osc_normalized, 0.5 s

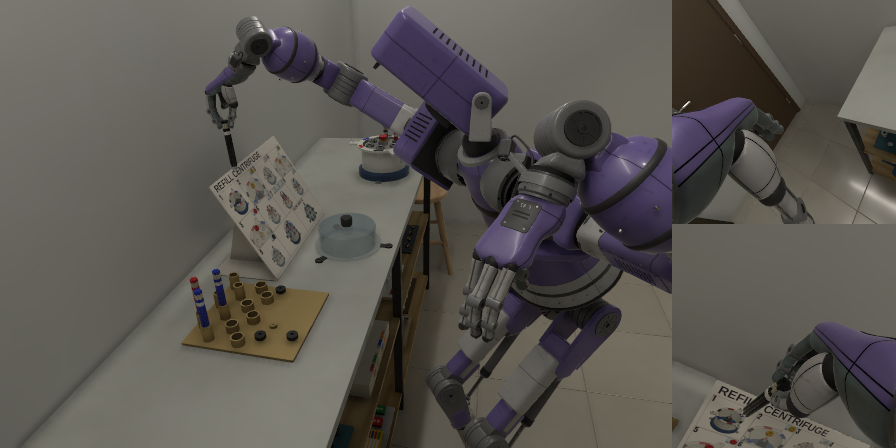R 557 -412 409, 0 0 -100, 75 -66 0, 9, tips 15 36 124, 25 60 125, 7 59 125, -10 43 55. L 330 400 340, 0 0 -100, -92 -39 0, 96, tips 15 12 123, 21 -106 124, 4 -106 125, -13 -107 122. Base. Camera 661 844 731, -25 -86 -45, -95 31 -7

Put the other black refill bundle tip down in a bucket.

[-0.440, -0.595, -0.006, -0.001, 0.002, -0.298, 1.00, 0.000, 0.000, 0.000, 0.000, 0.000, 0.000, 0.000, 0.000, 0.000, 0.000, 0.000, 0.000, 0.000, 0.000, 0.000, 0.000, 0.000, 0.000, -1.00, 0.000, 0.000, 0.000, 0.000, 0.000, 0.000, 0.000, 0.000, 0.000, 0.000, 0.000, 0.000, 0.000, 0.000, 0.000]
